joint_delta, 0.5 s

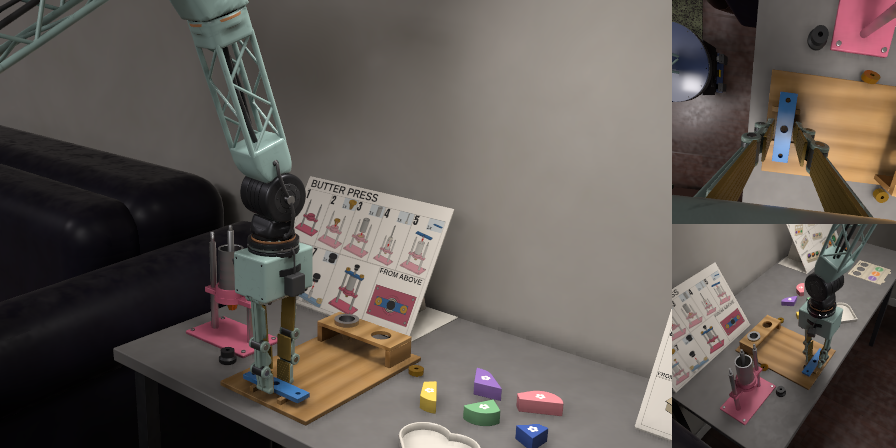R joints 12 54 108 -1 18 80, 756 -154 827, 0 -1 -100, 100 -1 0, 38. Torso joints 223. Camera -228 -1145 1539, 72 62 -29, 66 -75 1

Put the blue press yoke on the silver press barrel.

R500490502500507500462
